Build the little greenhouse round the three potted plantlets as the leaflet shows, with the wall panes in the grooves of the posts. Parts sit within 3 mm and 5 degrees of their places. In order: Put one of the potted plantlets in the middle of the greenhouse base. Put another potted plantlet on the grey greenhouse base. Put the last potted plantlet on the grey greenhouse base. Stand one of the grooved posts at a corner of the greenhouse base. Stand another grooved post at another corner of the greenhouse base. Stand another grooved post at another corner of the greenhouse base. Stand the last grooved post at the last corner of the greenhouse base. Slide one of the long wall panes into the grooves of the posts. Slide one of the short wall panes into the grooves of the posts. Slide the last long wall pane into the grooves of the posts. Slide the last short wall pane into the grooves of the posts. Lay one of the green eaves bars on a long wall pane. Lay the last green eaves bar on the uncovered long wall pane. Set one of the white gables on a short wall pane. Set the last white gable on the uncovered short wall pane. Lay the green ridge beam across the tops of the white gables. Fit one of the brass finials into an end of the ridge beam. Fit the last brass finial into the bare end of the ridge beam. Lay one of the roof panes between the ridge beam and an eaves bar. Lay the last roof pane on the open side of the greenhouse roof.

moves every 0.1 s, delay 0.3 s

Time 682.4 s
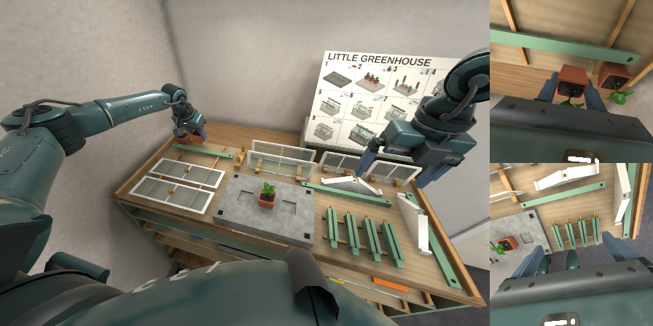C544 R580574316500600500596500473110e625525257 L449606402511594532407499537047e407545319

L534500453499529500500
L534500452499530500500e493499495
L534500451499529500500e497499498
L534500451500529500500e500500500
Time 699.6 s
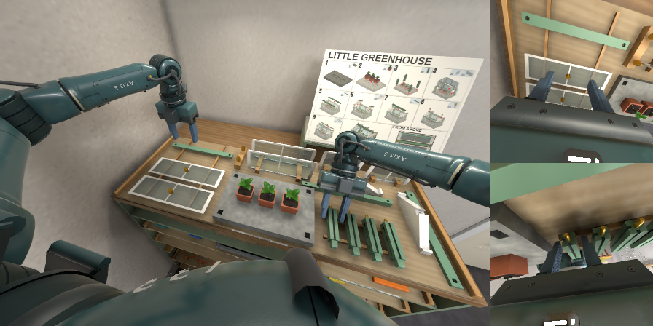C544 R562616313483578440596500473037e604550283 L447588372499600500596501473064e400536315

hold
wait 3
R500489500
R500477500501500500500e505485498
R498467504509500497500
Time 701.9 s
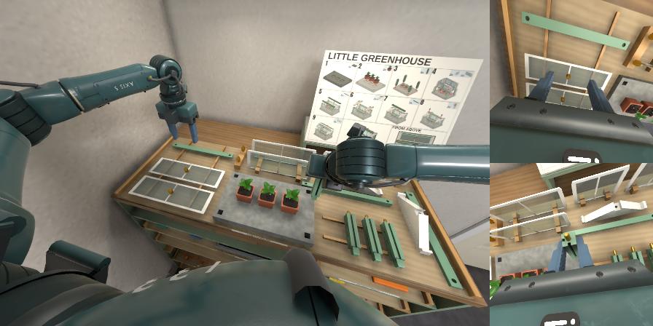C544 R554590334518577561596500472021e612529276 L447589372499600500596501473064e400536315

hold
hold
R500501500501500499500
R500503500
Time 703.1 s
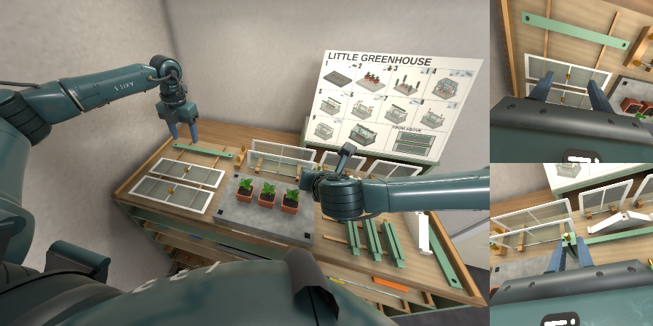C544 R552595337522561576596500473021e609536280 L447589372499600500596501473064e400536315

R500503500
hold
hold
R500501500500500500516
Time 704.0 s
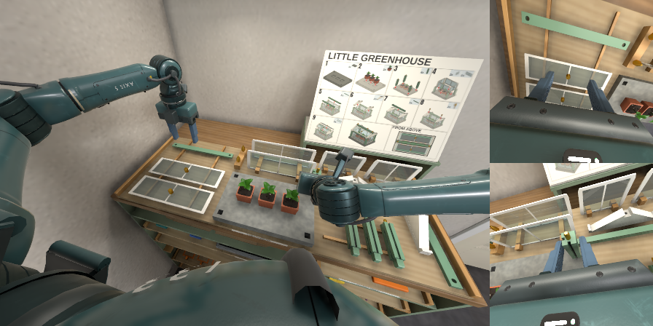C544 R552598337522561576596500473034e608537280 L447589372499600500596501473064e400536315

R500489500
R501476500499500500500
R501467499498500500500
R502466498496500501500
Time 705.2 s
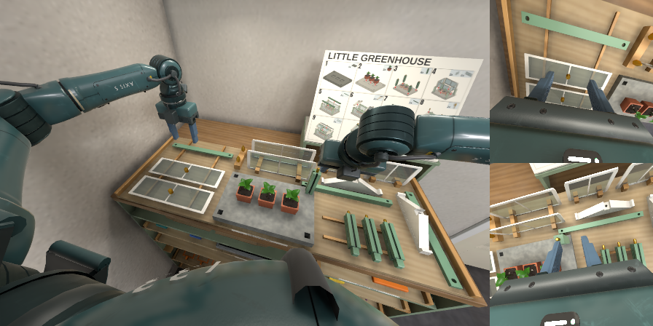C544 R558583330513590542596499473037e615525271 L447589372499600500596501473064e400536315

R513516481470500509500
R514519481470500508500
R514523481470500508500e494516510
R513525482470500508500e491520513
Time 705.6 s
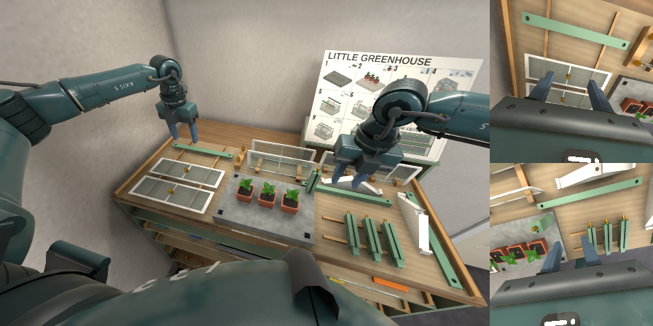C544 R564587322499600499596500473037e617527270 L447589372499600500596501473064e400536315

R513526483471500508500e489523514
R513525484472500507500
R511520487478500506500
R507513491485500504500
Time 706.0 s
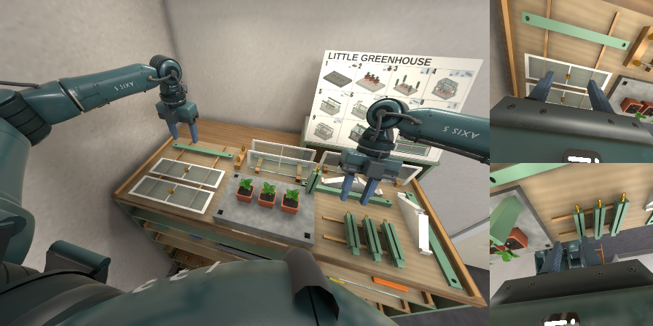C544 R570597314487589456596500473037e614535274 L447589372499600500596501473064e400537315

R504506495492500502500
hold
hold
hold
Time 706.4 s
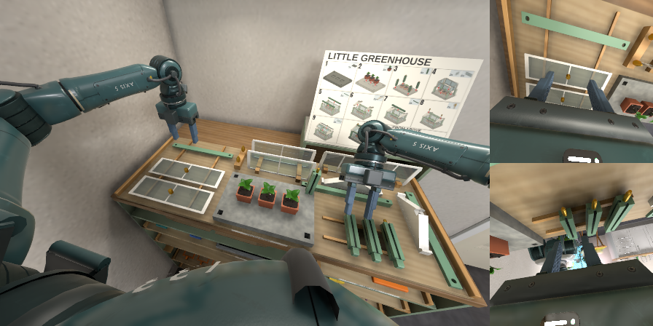C544 R574605309481571432596500473037e609544279 L447589372499600500596501473064e400537315

R500508500
R500516500
R500520500
R500521500
R500518500
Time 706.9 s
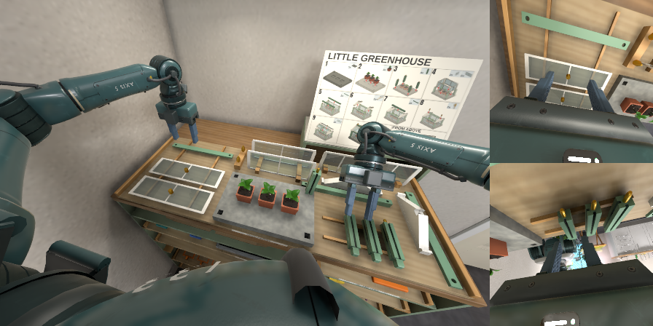C544 R574606309481570431596500473037e609545279 L447589372499600500596501473064e400536315

R500514500
R500507500
R500502500
hold
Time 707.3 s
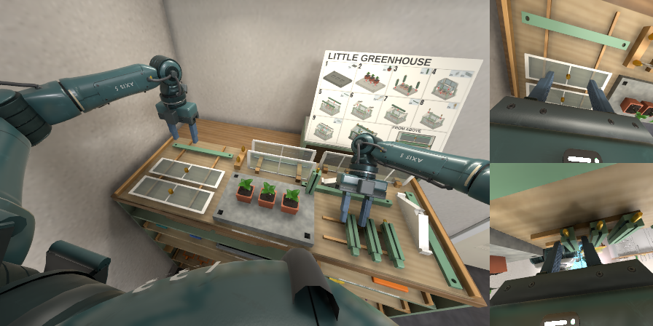C544 R574614309481570431596500473037e607550280 L447589372499600500596501473064e400536315

hold
R500500500500500500463
hold
hold
hold
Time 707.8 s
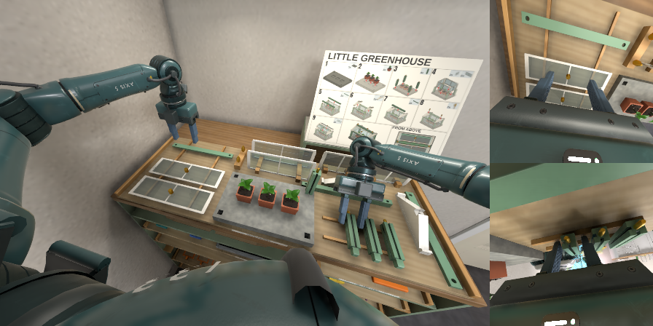C544 R574616309481570431596500473037e607551280 L447589372499600500596501473064e400536315

hold
hold
hold
hold
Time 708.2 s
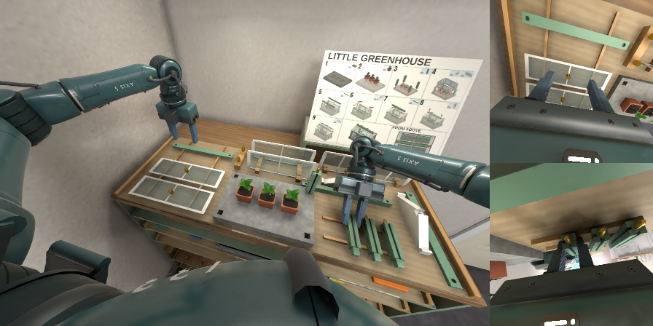C544 R574616309481570431596500473021e607551280 L447589372499600500596501473064e400536315

R500489500
R499477500501501499500
R492468500508508497500e518476486
R485466500515516494500e526470476
R480466499520522491500
R478468500522525488500
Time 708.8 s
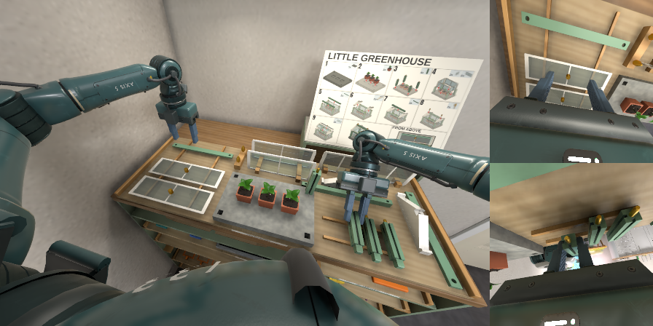C544 R574610309480572433596499471021e608548279 L447589372499600500596501473064e400536315

R478473500521526486500
R479479500520526484500
R481488499519526482500
R482494498517527480500
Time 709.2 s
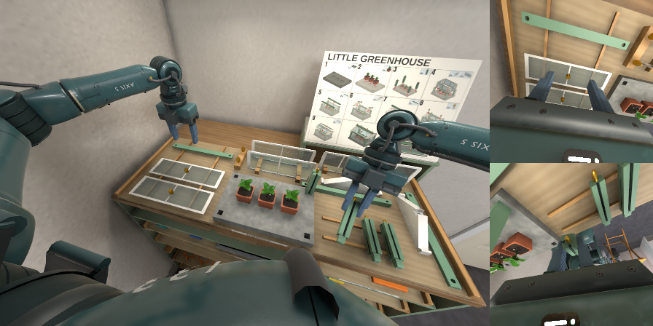C544 R565596309477591466581498441021e619536268 L447589372499600500596501473064e400537315

R483497497514527478500e480475520
R484499496512527477500e467474531
R484499495510526476500e455475538
R484499493508526475500
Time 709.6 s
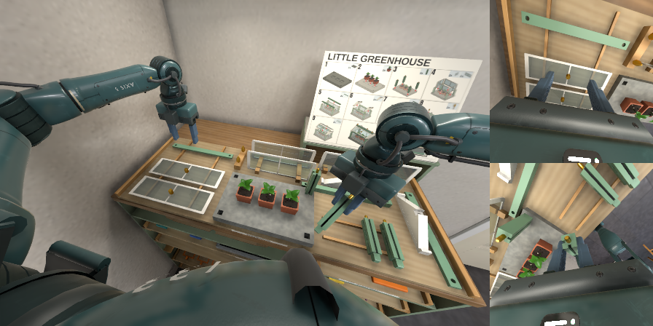C544 R557591308498600498552499414021e619526266 L447589372499600500596501473064e400537315

R485498492505527474500
R484498491502527474500
R484497490500526475500e433491527
R484498489498523477500e432488518
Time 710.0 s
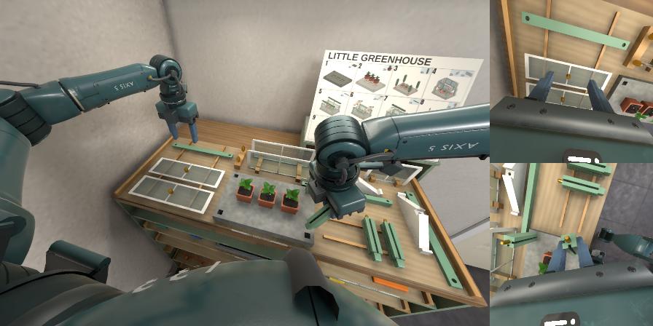C544 R550590306536593505515499401021e601515281 L447589372499600500596501473064e400536315

R488502492498516483500e447490509
R493507495499510491500e469499505
R498506498499505497500
hold
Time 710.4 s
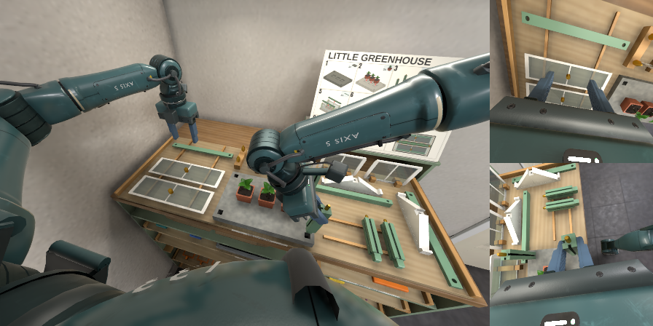C544 R543589301566574486479500402021e573511293 L447589372499600500596501473064e400536315

hold
hold
R500502500
R500504500
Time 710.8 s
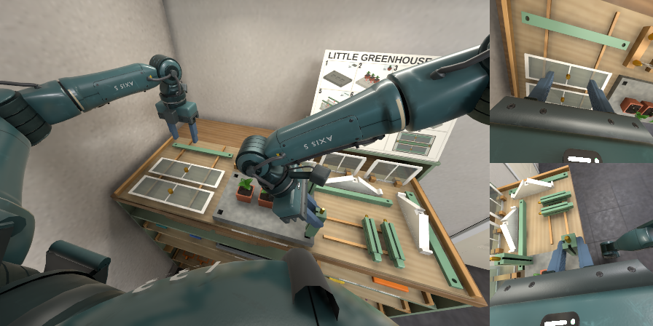C544 R542591301568571481473500404021e565511294 L447589372499600500596501473064e400536315

R500505501
R500505501
R500505500
R500505500
R500507500
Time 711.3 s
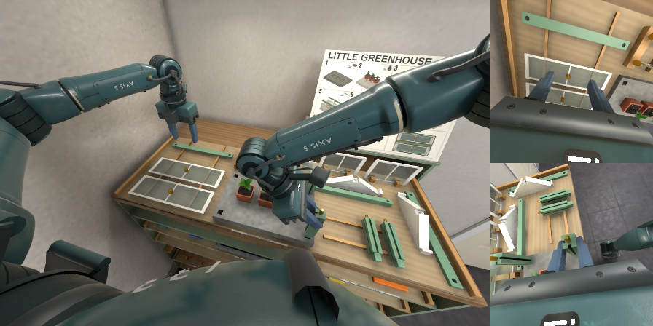C544 R542592301568571481473500404021e564512295 L447589372499600500596501473064e400536315

R500508500
R500507500
R500505500
R500503500
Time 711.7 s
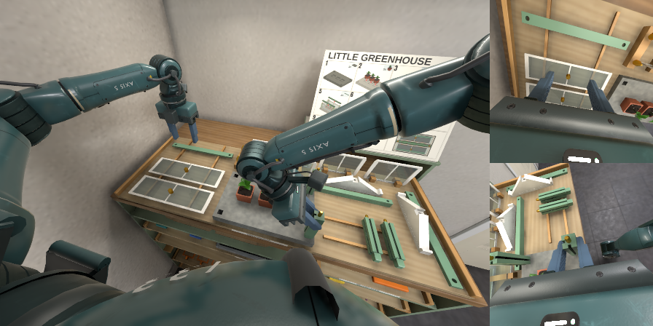C544 R542595301568571481473500404021e564513295 L447589372499600500596501473064e400536315

hold
hold
R500502500500500500516
hold
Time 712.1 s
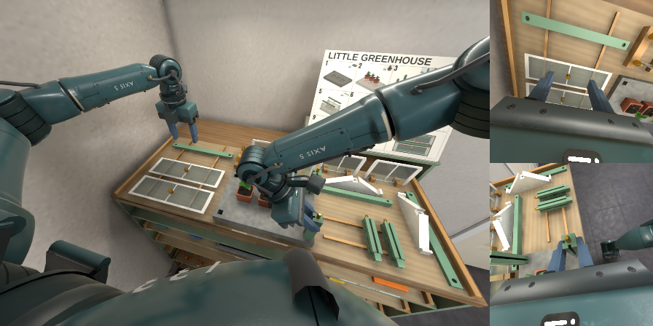C544 R542597301568570481473500404021e564515296 L447589372499600500596501473064e400536315

hold
hold
hold
hold
hold
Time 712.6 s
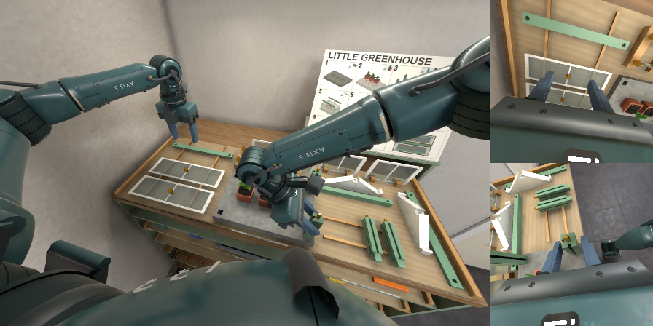C544 R542597301568570481473500404037e563515296 L447589372499600500596501473064e400536315

hold
R500488500
R500475500
R501466500501499501500 L500500500
R504466501501496504500
R510478504502490511500
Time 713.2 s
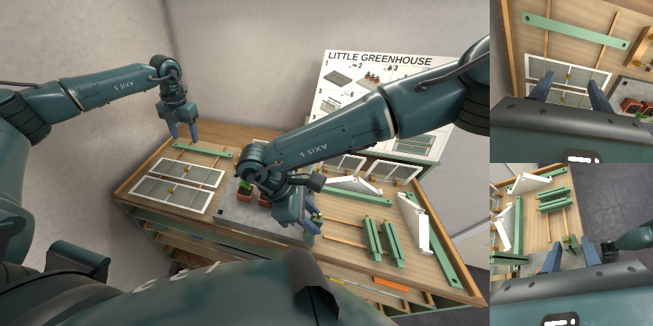C544 R542594301568570481473500404037e564514295 L447589372499600500596501473064e400536315

R516492507502484517500
R520500508502479522500e558493475
R521501508501476526500e568500467
R521501507498475527500
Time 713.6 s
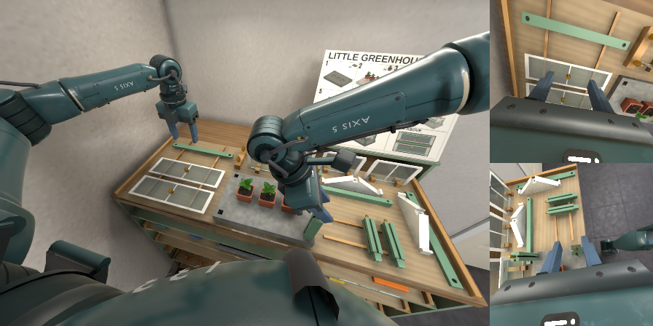C544 R545583302561578490483500401037e572505290 L447589372499600500596501473064e400536315

R521502506495476527500
R521505505493476526500
R521507504491475525500
R521510503488474524500
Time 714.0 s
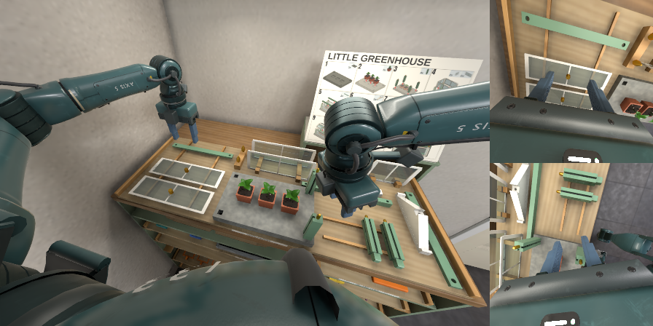C544 R554584305528596505519499402037e600505277 L447589372499600500596501473064e400537315

R522513502486475523500
R523517500484475522500
R524519499482474521500
R524521499480474519500
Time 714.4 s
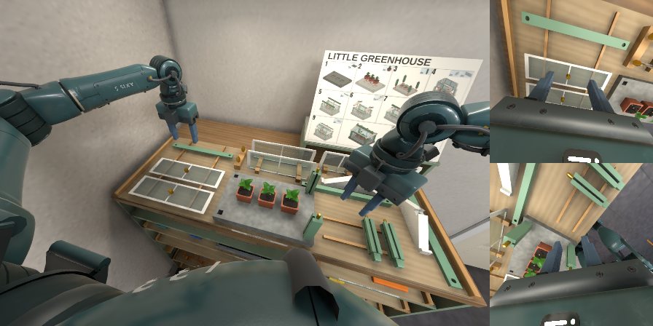C544 R563587307490599492553499415037e621519261 L447589372499600500596501473064e400537315

R525523499479475516500
R527524498478475514500
R527522498478476512500e473523536
R522517499482481508500
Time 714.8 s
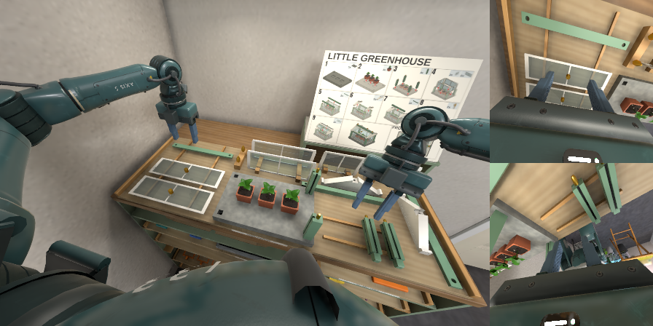C544 R574596306470586458581499441037e623531262 L447589372499600500596501473064e400537315

R516511500487486504500
R509505500493492501500
R503502500
hold
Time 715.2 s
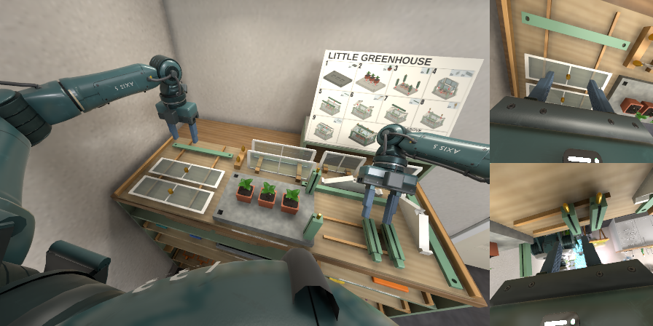C544 R584604306475564427595501468037e613541276 L447589372499600500596501473064e400536315

hold
R500507500
R499515499
R499520499
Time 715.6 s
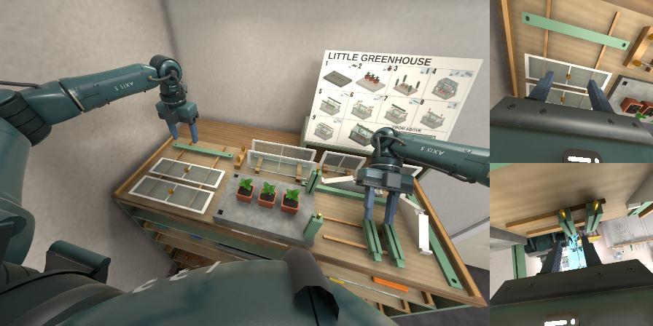C544 R586605306478561424596500472037e609544279 L447589372499600500596501473064e400536315

R500521500
R500518500
R500513500
R500507500
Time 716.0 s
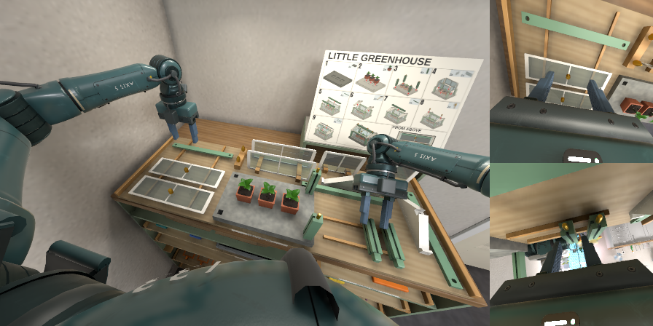C544 R585611305478561424596500472037e608547279 L447589372499600500596501473064e400536315

hold
hold
hold
R500500500500500500463
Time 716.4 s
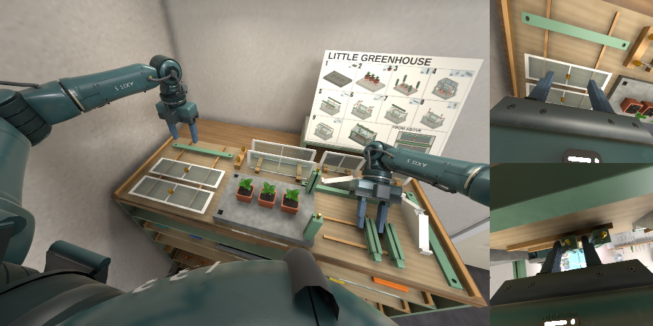C544 R586616305478561424596500472037e607550280 L447589372499600500596501473064e400536315

hold
hold
hold
hold
hold
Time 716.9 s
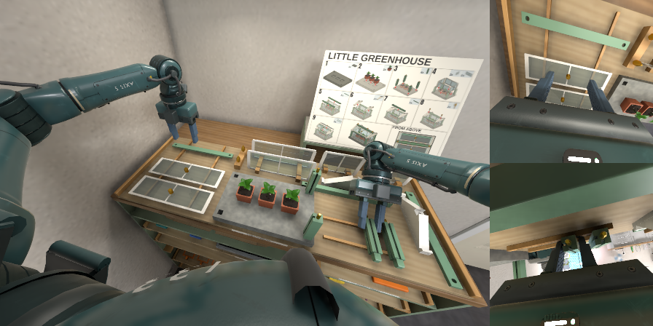C544 R586616305478561424596500472023e607550280 L447589372499600500596501473064e400536315

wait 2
R500487500
R499472500
R496457501502503500500e512475493
R492448502503507499500e514468489
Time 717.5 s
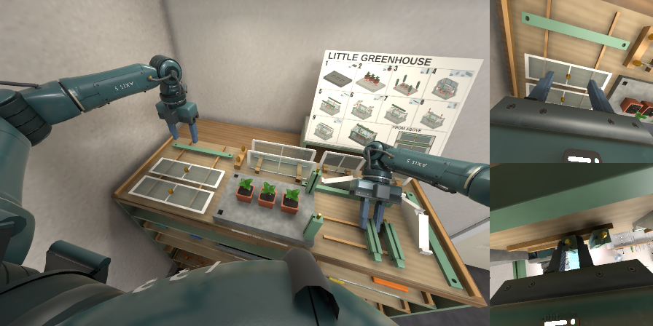C544 R585615305479561424596500473021e607550280 L447589372499600500596501473064e400536315

R482446504506514497500
R470449506510522496500
R461456508513531493500
R456460511514537490500e516471473
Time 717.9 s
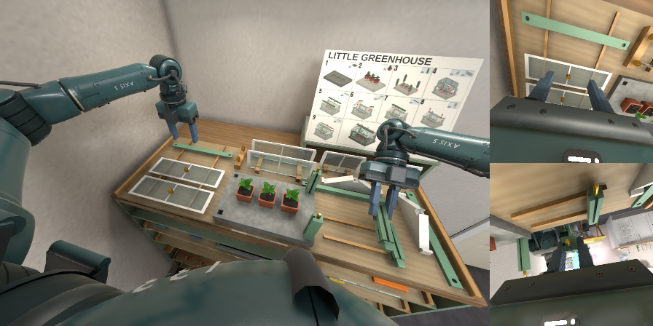C544 R583596306474565428594499466021e612540277 L447589372499600500596501473064e400537315

R453465512513539487500e510468476
R453470512512541485500e503466482
R454478512510541483500
R456485511508541481500
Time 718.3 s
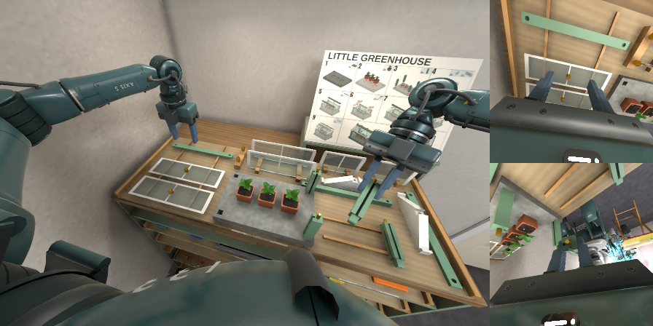C544 R566578310458581459568499427021e619527266 L447589372499600500596501473064e400536315

R457492510504541480500
R458498509501541480500e454453523
R459503507498541480500e440455528
R459505505496541481500e430463529
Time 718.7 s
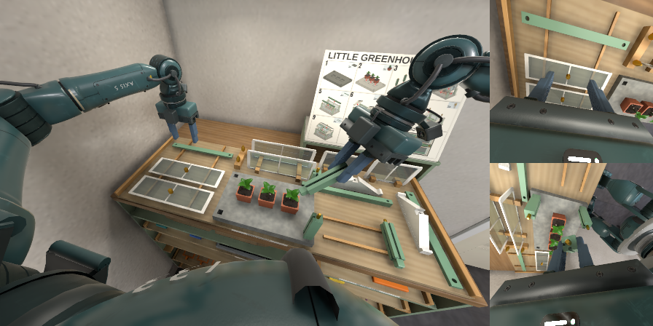C544 R546569315469595494514499401021e616512263 L447589372499600500596501473064e400536315

R459506503492541482500e424476528
R458505501489541483500
R456505500487541485500
R455505499485540487500
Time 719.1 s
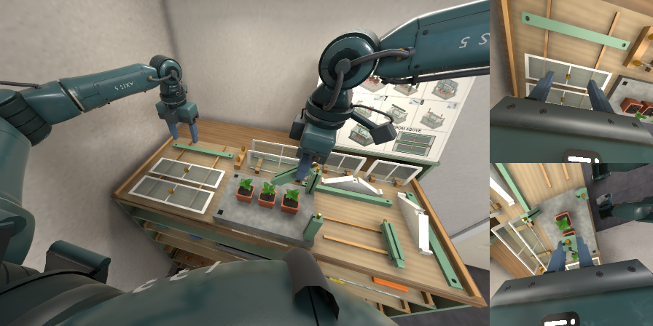C544 R528570317498600500455499411021e592493275 L447589372499600500596501473064e400536315

R453505499483540490500
R451504499482540493500e457539523
R449505499481540496500e469550524
R451510500481539499500e475549519
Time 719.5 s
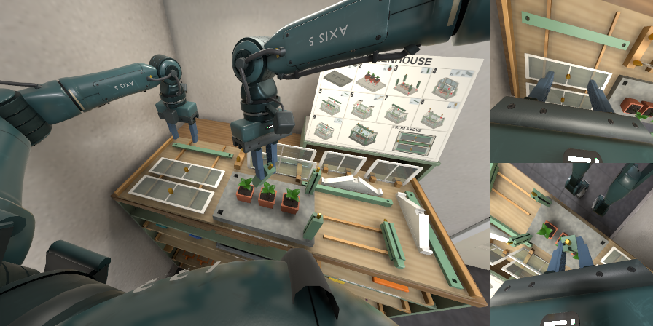C544 R509572317513596474412499453021e560494285 L447588372499600500596501473064e400536315

R459526501484533501500e484549515
R469540501488525501500e492548511
R483540501494514501500e498537507
R494530501499505501500e501523504
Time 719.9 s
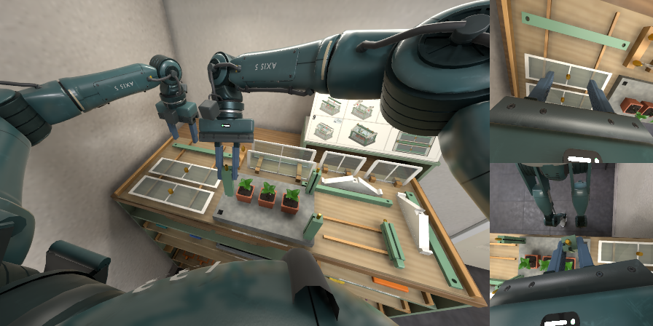C544 R488576317495584446400500509021e544513294 L447589372499600500596501473064e400536315

R499516501
R500506501
hold
hold
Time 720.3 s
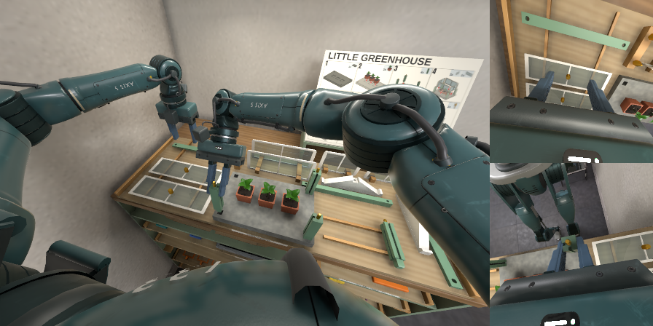C544 R481591317484579440404500527021e542529298 L447589372499600500596501473064e400536315

R501502500
R502505501500501500500
R501506501
R500505501
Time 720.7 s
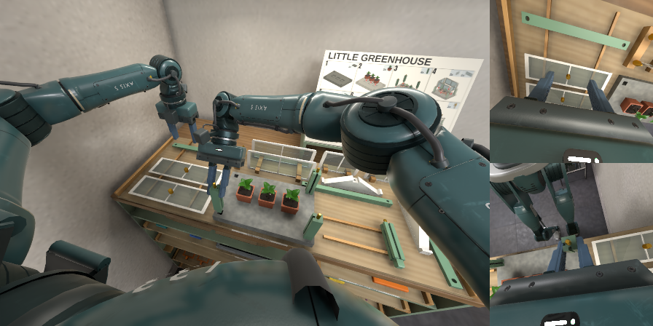C544 R481591317484579441404500527021e542530298 L447589372499600500596501473064e400536315

R500505500
R500506500
R500508501500500500500
R500508501
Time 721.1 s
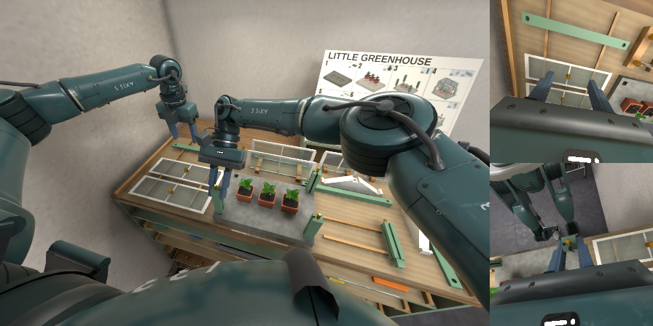C544 R482594317483579441404500528021e542531298 L447589372499600500596501473064e400536315

R500507500e503510501
R500505500
R501503500
hold
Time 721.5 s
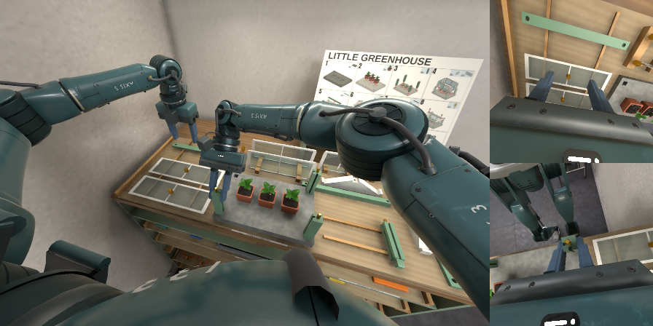C544 R482597317483578440404500527021e542534298 L447589372499600500596501473064e400536315

hold
R500502500500500500516
hold
hold
R500500500
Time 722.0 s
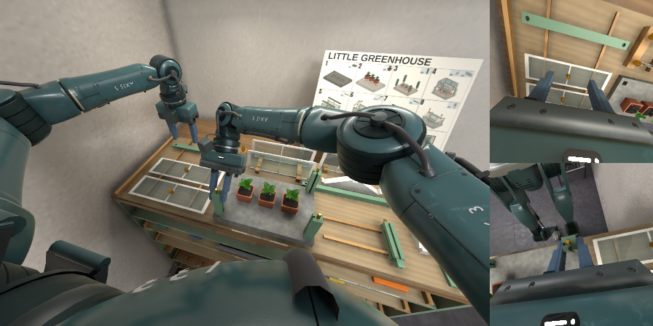C544 R482597317483579441404500528021e543536299 L447589372499600500596501473064e400536315

hold
hold
hold
hold
R500487500
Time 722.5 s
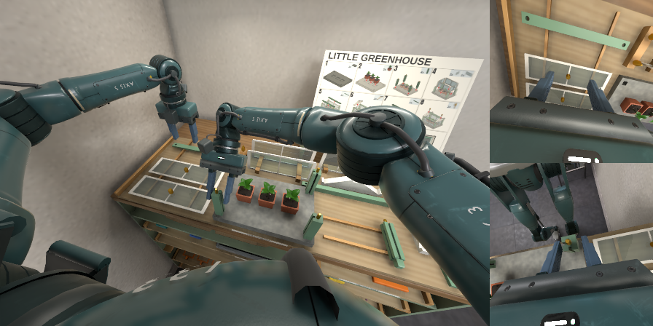C544 R482598317483579441404500528037e543536299 L447589372499600500596501473064e400536315

R500474500
R503466500
R507465498
R520473497501500499500
R535484495
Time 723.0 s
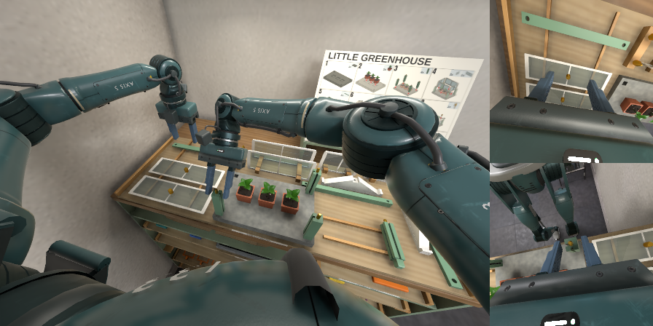C544 R482591317483579441404500528037e543533299 L447589372499600500596501473064e400536315

R548489494501500500500
R555490493501500500500
R559492493502499499500
R560497492502499499500e550486485
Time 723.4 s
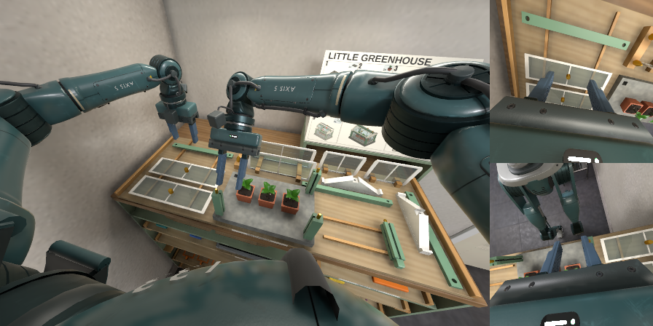C544 R493581316483580442404500528037e554524298 L447589372499600500596501473064e400536315

R560504492e547491483
R560510493501500499500
R559516493502500499500
R557519493
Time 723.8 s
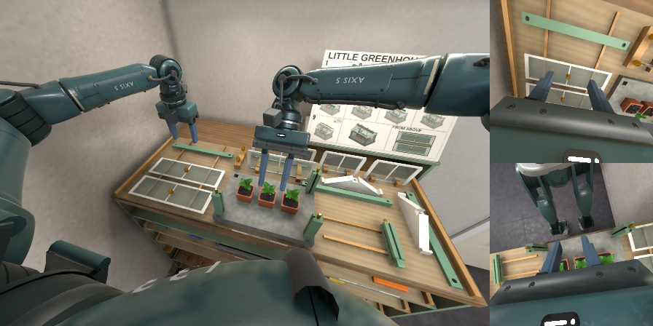C544 R518578312484581444404500528037e577517294 L447589372499600500596501473064e400536315

R557520492501499499500
R557520492502499499500
R556520493502500499500
R556520493502500499500e527506477
